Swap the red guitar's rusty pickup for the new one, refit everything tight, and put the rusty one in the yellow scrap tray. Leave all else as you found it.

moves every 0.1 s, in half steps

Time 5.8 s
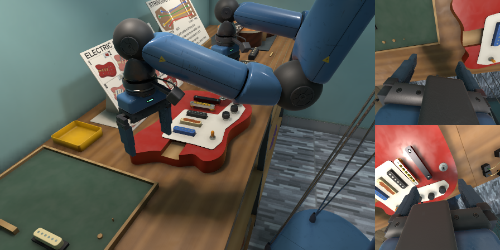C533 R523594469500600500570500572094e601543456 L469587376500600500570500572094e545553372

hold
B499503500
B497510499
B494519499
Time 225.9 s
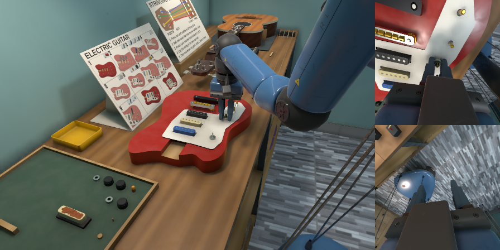C533 R614600493500600500574500567060e632563418 L521613439500600499591500459017e547559364

L501502502502610499500
L501502502501610502500
L501502502501610502500
L501502502502610499500
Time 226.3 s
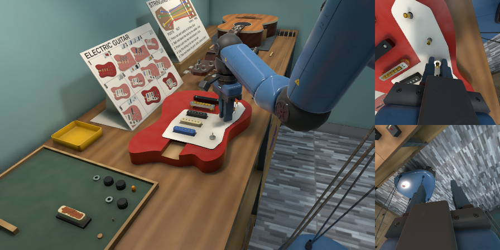C533 R614601493500600500574500567060e632563418 L521613439500600500531500405017e547559364

L501502502502610499500
L501502502500610500500
L501502502500610500500
L501502502500610500500
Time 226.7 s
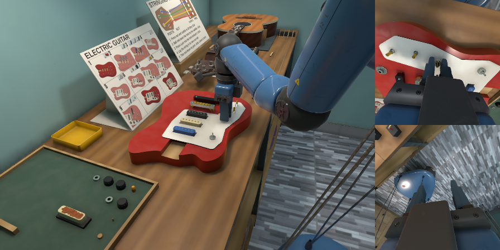C533 R614601493500600500574500567060e632563418 L521613439500600500459500409017e547559364

L501502502500604500515
L500502500500566500510
hold
hold
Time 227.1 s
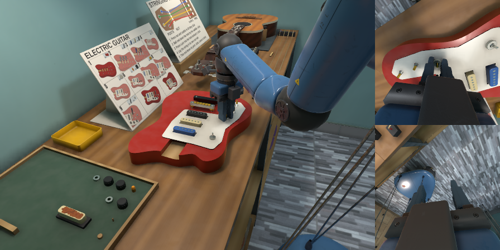C533 R614601493500600500574500567060e632563418 L521613439500600500415500448026e547559364

hold
hold
L502498499502492499500
L502498499500454500500
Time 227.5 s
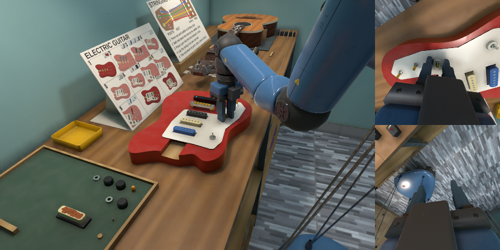C533 R614601493500600500574500567060e632563418 L521613439500600500416500446027e547559364

L500500500500414500500
L500500500500396500500
L500500500500390500500
L500498500500390500500
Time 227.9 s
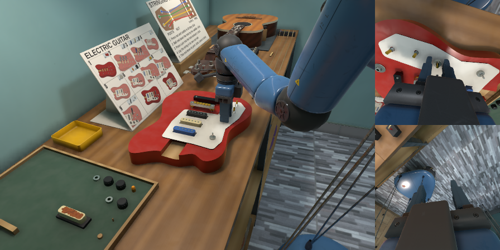C533 R614601493500600500574500567060e632563418 L521613439500600500475500403027e547559364

L500498500500392500500
L500500500500392500500
L500500500500392500500
L500500500500390500500
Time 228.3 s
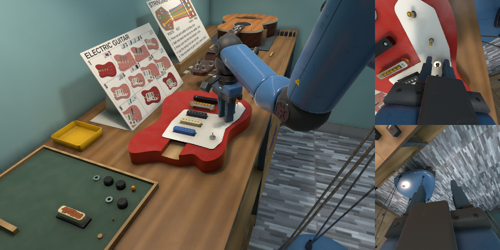C533 R614601493500600500574500567060e632563418 L521613439500600500555500416027e547559364

L500498500500390500500
L500498500499392498500
L500500500499392498500
L500500500500390500500
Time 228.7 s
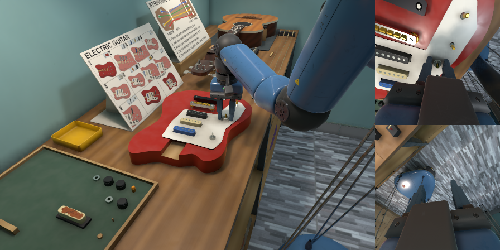C533 R614601493500600500574500567060e632563418 L521613439500600500599500485027e547559364

L500498500500392500500
L500500500500392500500
L500500500500392500500
L500498500500390500500
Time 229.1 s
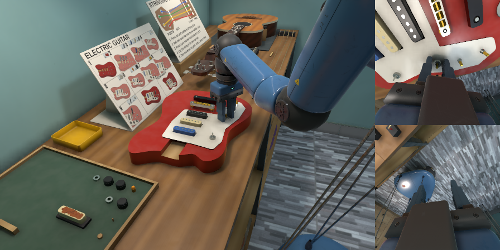C533 R614601493500600500574500567060e632563418 L521613440500600500578500563027e547559364

L500498500500390500500
L500500500500392500500
L502500499500392500500
L502500499500392500500
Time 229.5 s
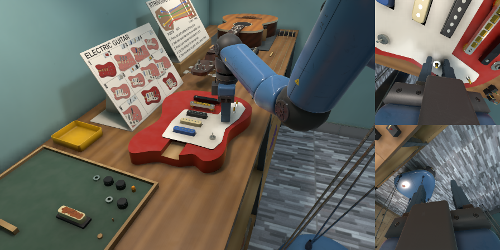C533 R614601493500600500574500567060e632563418 L521613440500600500505500600027e547559364

L500500500500392500500
L500500500500390500500
L500498500500390500500
L499498498500392500500
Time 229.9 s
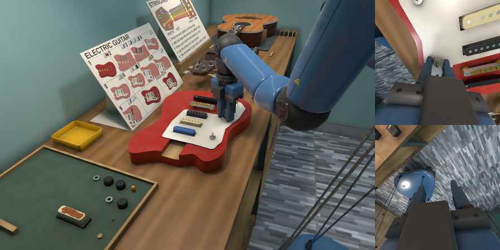C533 R614601493500600500574500567060e632563418 L521613440500600500429500571027e547559364

L500498500500392500500
L500500500500390500500
L500500500500398500500
L500500500500438500500
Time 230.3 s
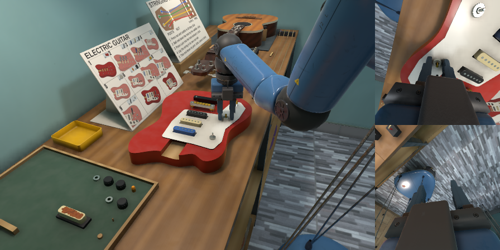C533 R614601493500600500574500567060e632563418 L521613440500600500400500497027e547559364

L500500500500480500500
hold
L500498500500500500473
hold
hold
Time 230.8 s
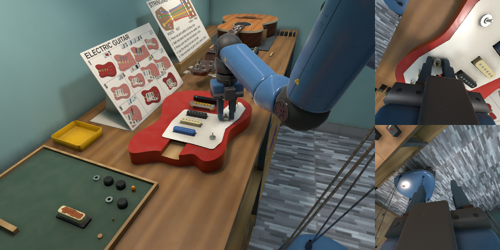C533 R614601493500600500574500567060e632563418 L521612440500600500401500488027e547559364

hold
hold
hold
hold
hold
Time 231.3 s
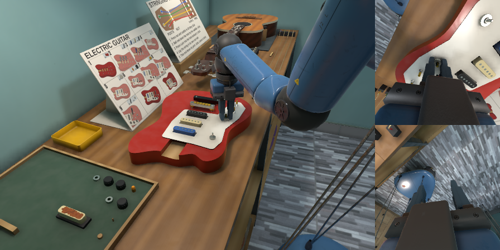C533 R614601493500600500574500567060e632563418 L521612440500600500401500488016e547559364

L500500500501546502500
L500500500500594500500
L500500500500608500500
L499500498502608499500
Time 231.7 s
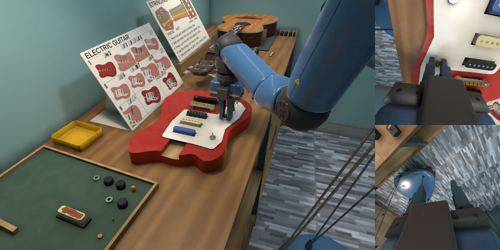C533 R614601493500600500574500567060e632563418 L521613439500600500414500552016e547559364

L500500500500608500500
L498500501500608500500
L498500501500610500500
L498500501500610500500
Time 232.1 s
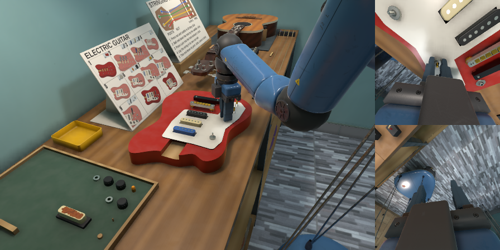C533 R614601493500600500574500567060e632563418 L521613439500600500481500598016e547559364

L498500501500608500500
L498500501500608500500
L498500501500610500500
L499500503502610499500
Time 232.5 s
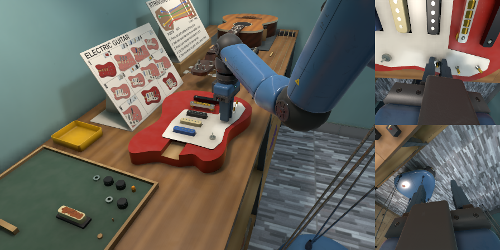C533 R614601493500600500574500567060e632563418 L521613439500600499560500580016e547559364

L499500503502608499500
L499500503503608501500
L499500503501610502500
L499500503500610500500
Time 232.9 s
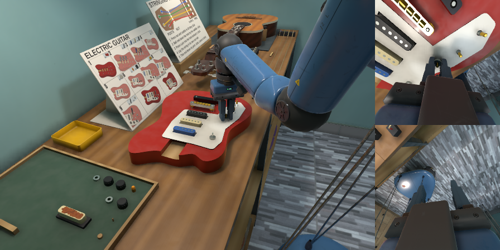C533 R614600493500600500574500567060e632563418 L521613439500600500598500519016e547559364

L499500503500608500500
L499500503502608499500
L499500503502610499500
L501500502500610500500
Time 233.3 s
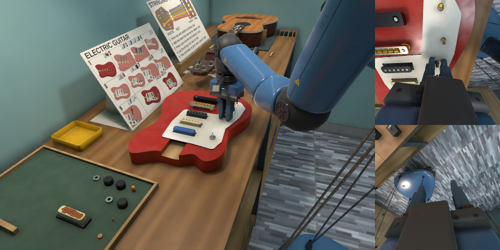C533 R614601493500600500574500567060e632563418 L521613439500600500573500432016e547559364

L501500502501608502500
L501500502502608499500
L501500502502610499500
L501500502500610500500
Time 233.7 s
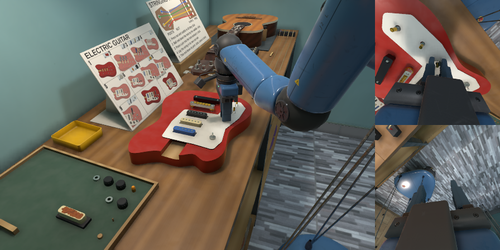C533 R614601493500600500574500567060e632563418 L521613439500600500499500400016e547559364

L501500502500608500500
L501500502502608499500
L501500502502610499500
L501500502500602500515
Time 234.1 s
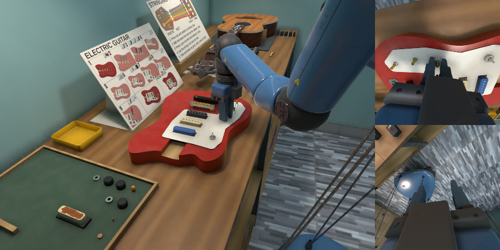C533 R614601493500600500574500567060e632563418 L521613439500600500425500434016e547559364

L500500500500562500511
hold
hold
L500500500500492500500
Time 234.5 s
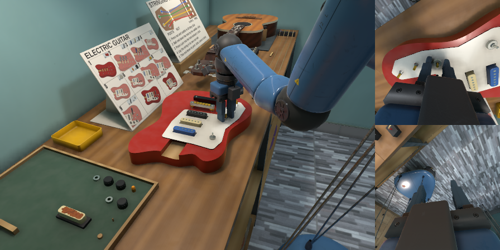C533 R614601493500600500574500567060e632563418 L521613440500600500415500447027e547559364

L502500499500454500500
L502498499500412500500
L500498500500394500500
L500500500500392500500
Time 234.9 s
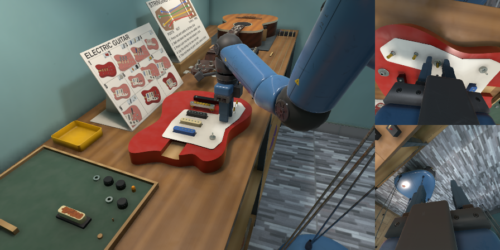C533 R614601493500600500574500567060e632563418 L521613439500600500455500411027e547559364

L500500500500392500500
L500500500500390500500
L500500500500390500500
L499500498500392500500
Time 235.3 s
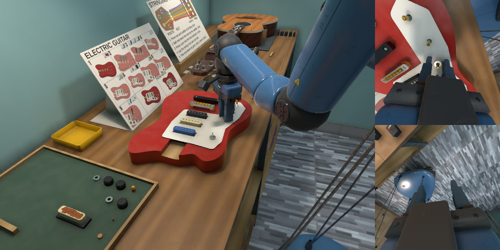C533 R614601493500600500574500567060e632563418 L521613440500600500546500411027e547559364

L499500498500392500500
L500500500500390500500
L500500500500392500500
L500498500500392500500
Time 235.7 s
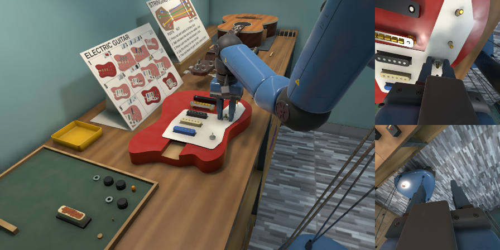C533 R614601493500600500574500567060e632563418 L521613439500600500597500474027e547559364

L500498500500392500500
L502500499499390498500
L502500499499390498500
L500500500500392500500
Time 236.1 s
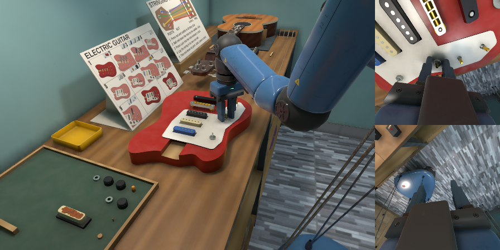C533 R614601493500600500574500567060e632563418 L521613439500600500584500555027e547559364

L500500500500392500500
L500500500500390500500
L500498500500390500500
L500498500500392500500
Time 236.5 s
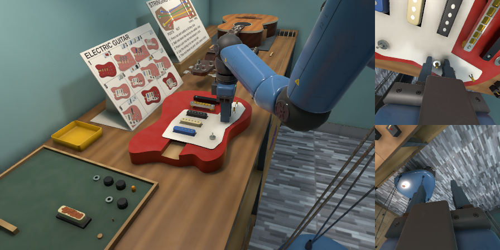C533 R614601493500600500574500567060e632563418 L521613439500600500515500599027e547559364

L500500500500392500500
L500500500500392500500
L500498500500392500500
L500498500500390500500
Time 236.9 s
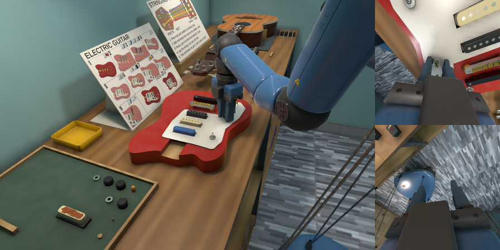C533 R614601493500600500574500567060e632563418 L521613440500600500437500578027e547559364

L500500500500390500500
L500500500500392500500
L500500500500392500500
L500500500500398500500
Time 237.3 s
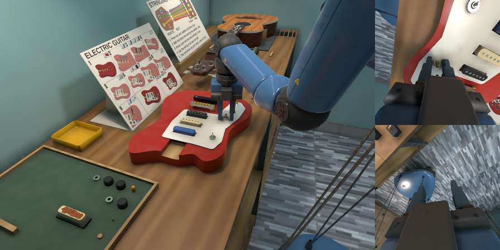C533 R614601493500600500574500567060e632563418 L521613440500600500400500506027e547559364

L500500500500438500500
L500498500500478500500
hold
L500500500500502500473
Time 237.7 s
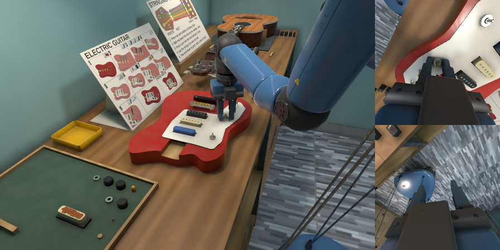C533 R614601493500600500574500567060e632563418 L521613440500600500401500488027e547559364

hold
hold
hold
hold
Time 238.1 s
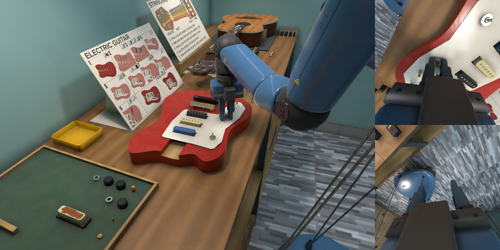C533 R614601493500600500574500567060e632563418 L521613440500600500401500488017e547559364

hold
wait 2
L499498498500546500500
L499500498500592500500
L499500498501606502500
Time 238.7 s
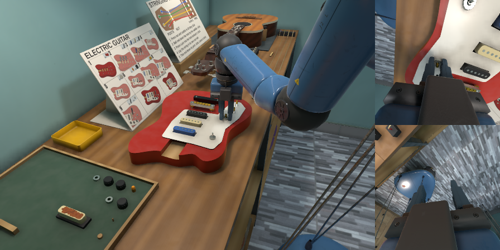C533 R614601493500600500574500567060e632563418 L521613440500600500403500523017e547559364

L499498498501608502500
L499498498500610500500
L497500499500610500500
L497500499500608500500
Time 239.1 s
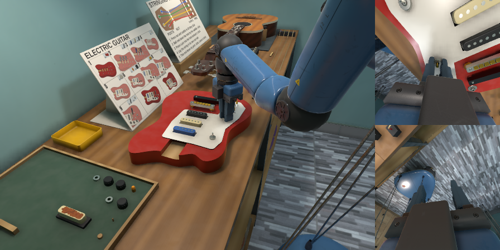C533 R614601493500600500574500567060e632563418 L521613439500600500461500592017e547559364

L498500501500608500500
L498500501500610500500
L496498502500610500500
L496500502501608502500
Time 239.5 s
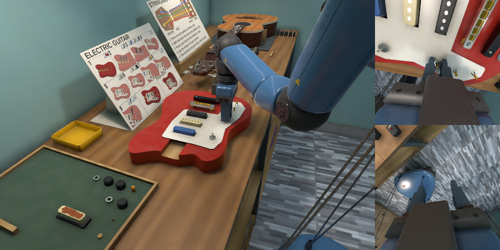C533 R614601493500600500574500567060e632563418 L521613439501600500542500591017e547559364

L496500502501608502500
L497500503501608502500
L497500503500608500500
L497500503500610500500
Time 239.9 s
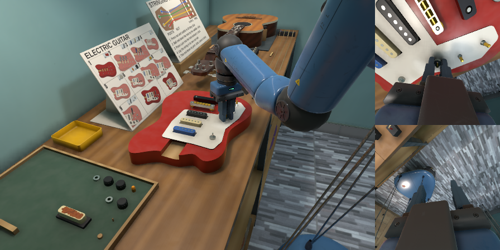C533 R614600493500600500574500567060e632563418 L521613439500600499595500530017e547559364

L499498503502610499500
L500500504502608499500
L500500504502608499500
L500500504503610501500
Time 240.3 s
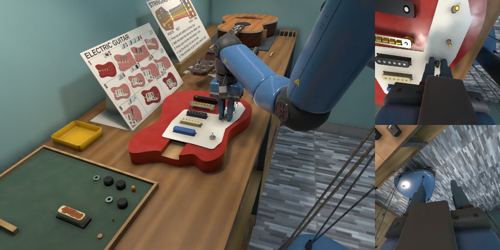C533 R614600493500600500574500567060e632563418 L521613439500600499591499458017e547559364

L500500504503610501500
L502500504500608500500
L502498504500608500500
L502498504502610499500
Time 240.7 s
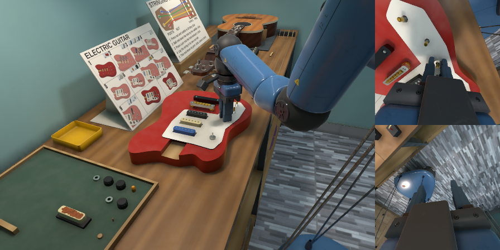C533 R614601493500600500574500567060e632563418 L521613439500600499530499405016e547559364

L503498501502610499500
L503500501502610499500
L503500501500608500500
L503500501500608500500
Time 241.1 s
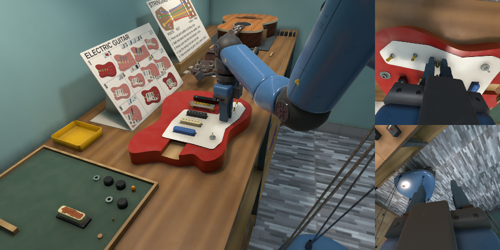C533 R614601493500600500574500567060e632563418 L521613439500600500441500420016e547559364

L503498501500602500514
L502498499500562500510
L502498499500522500500
hold
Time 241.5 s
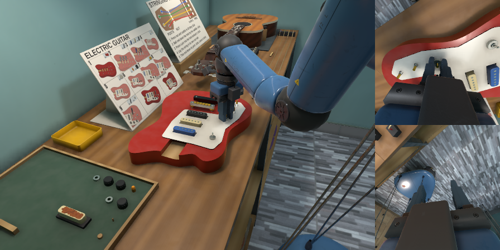C533 R614601493500600500574500567060e632563418 L521613440500600500414500448018e547559364

hold
hold
L500500500500492500500
L498500501499454498500
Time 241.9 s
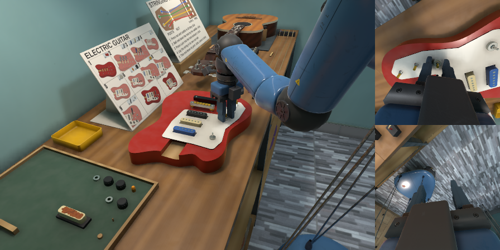C533 R614601493500600500574500567060e632563418 L521613439500600500418500442026e547559364

L498500501500412500500
L500500500500394500500
L502500499500392500500
L500500500500392500500
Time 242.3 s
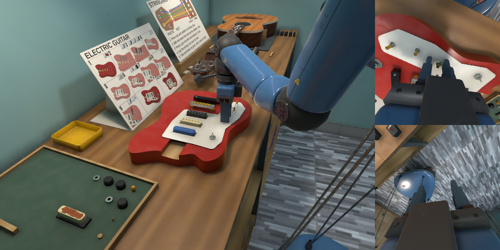C533 R614601493500600500574500567060e632563418 L521613440500600500484500401026e547559364

L500500500500392500500
L500498500500392500500
L500498500500392500500
L500500500500392500500
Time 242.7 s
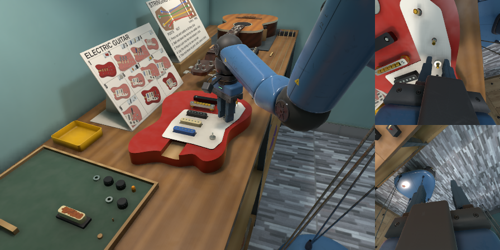C533 R614601493500600500574500567060e632563418 L521613440500600500562500422026e547559364

L499500498500394500500
L501500497500394500500
L500500500500392500500
L500500500500392500500
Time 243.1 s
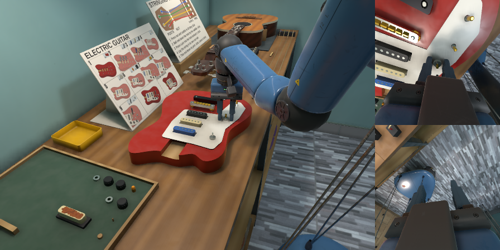C533 R614601493500600500574500567060e632563418 L521613439500600500600500492026e547559364

L500498500500400500500
L500498500500438500500
L500500500500478500500
hold
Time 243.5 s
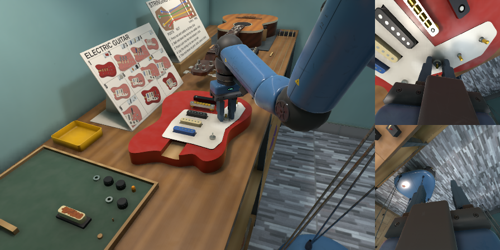C533 R614601493500600500574500567060e632563418 L521613439500600500595500531026e547559364

L500500500500500500473
hold
hold
hold
hold
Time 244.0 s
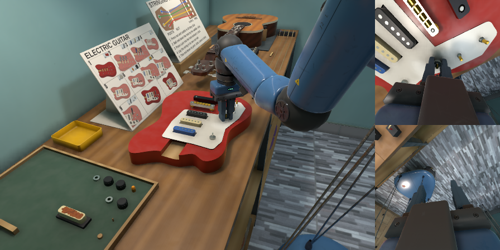C533 R614601493500600500574500567060e632563418 L521613440499600500595501531016e547559364

hold
L500498500500508500500
L500498500500542500500
L500500500500580500500
